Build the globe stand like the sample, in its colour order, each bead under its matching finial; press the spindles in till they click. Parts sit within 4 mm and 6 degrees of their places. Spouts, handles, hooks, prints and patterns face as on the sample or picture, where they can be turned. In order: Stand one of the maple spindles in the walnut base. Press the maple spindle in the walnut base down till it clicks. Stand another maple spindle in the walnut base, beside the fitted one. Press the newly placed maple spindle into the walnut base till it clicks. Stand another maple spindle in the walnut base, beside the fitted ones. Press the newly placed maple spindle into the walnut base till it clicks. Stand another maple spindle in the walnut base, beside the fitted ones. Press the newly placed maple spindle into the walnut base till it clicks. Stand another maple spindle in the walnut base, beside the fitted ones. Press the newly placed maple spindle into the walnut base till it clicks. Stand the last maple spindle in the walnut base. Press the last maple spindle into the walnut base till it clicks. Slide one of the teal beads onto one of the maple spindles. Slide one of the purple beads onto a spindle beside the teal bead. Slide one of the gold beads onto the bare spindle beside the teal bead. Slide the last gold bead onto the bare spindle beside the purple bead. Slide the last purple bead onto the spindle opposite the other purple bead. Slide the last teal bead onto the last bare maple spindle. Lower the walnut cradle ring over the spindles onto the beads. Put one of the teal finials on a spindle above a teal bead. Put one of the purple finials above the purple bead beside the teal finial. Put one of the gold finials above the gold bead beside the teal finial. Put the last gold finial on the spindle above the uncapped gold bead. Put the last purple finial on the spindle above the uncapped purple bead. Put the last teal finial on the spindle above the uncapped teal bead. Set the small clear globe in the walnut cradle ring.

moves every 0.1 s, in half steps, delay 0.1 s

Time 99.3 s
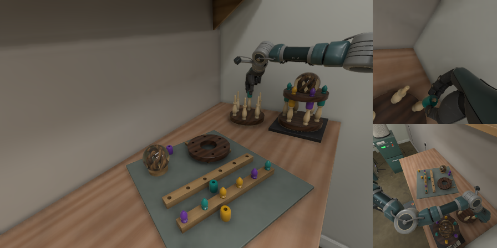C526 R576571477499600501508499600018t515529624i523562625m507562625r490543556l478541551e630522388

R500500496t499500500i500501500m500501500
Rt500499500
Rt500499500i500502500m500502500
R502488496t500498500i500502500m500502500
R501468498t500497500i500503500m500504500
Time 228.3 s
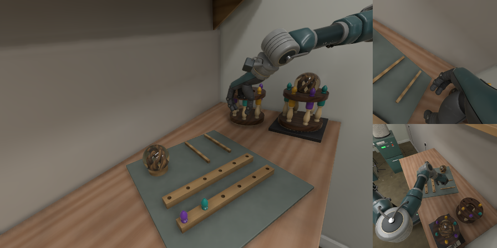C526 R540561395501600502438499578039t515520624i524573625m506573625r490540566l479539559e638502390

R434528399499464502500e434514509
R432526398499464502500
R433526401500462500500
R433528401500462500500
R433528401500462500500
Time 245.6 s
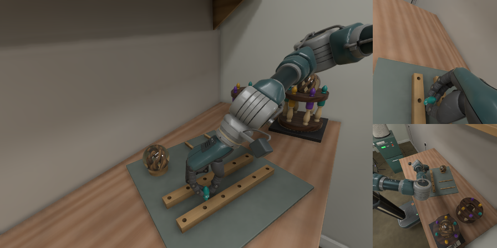C526 R505583333500600500400500501010t516532624i523558625m506556625r490540561l479540555e591518386

R546474587500538500500
R549472595501540498500m499492496r500501498l500501498
R550472596501540498500
R550472598498540499500
R550472596498540499500r499501499l500501499
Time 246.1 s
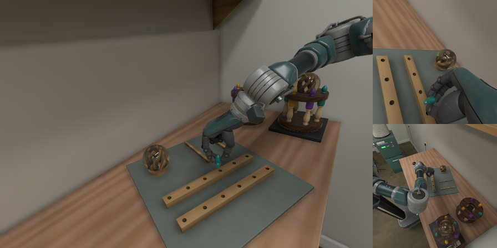C526 R517577357500600499406500534010t516532624i523558625m506556625r491541558l479541552e608514391

R552472597500542500500
R550472596501540498500
R550472598501540498500r500501499e557472500
R550470598499540497500
R550470596500540500500
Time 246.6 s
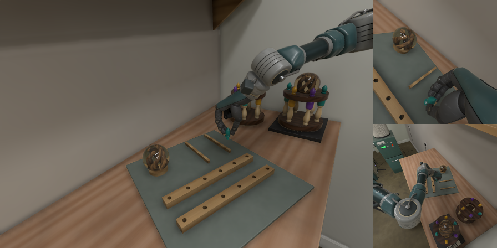C526 R529570382500600498423501564010t516532624i523558625m506556625r490542556l478542551e625508392

R550472596500540500500
R552472597500540500500
R550470596499540497500
R550470596501540498500
R549470595500540500500
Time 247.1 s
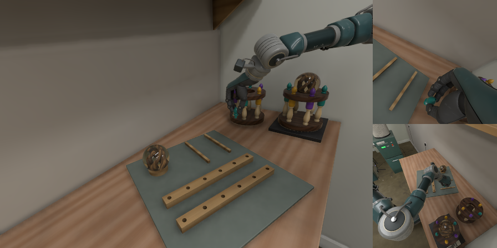C526 R542563407499600497450502587010t516532624i523558625m506556625r490542556l478542551e637503390

R552472597500542500500
R550470596500540500500
R550472596499540497500
R550470596499540497500t499513496m500492496r500501499e497484503
R549472591501540498500e489486504
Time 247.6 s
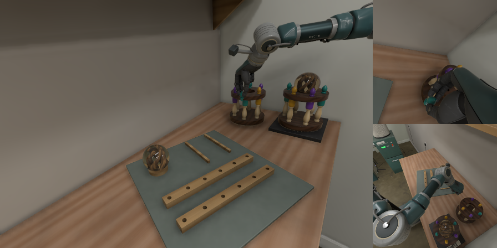C526 R554556432499600496483503598010t516532624i523558625m506556625r490542556l478542551e641501390

R545472584502540501500
R534488564500530500500m499491495
R525508542500518500500i499494498
R512516521t499515496i499493498
R506510507
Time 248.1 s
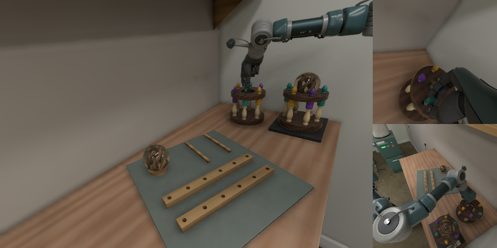C526 R563554449498600496508504600010t515532624i524558625m505555625r490543556l478542551e638499390

R501502498503500499500t499513496i499494498m500492496
hold
hold
R500506496
R500514496
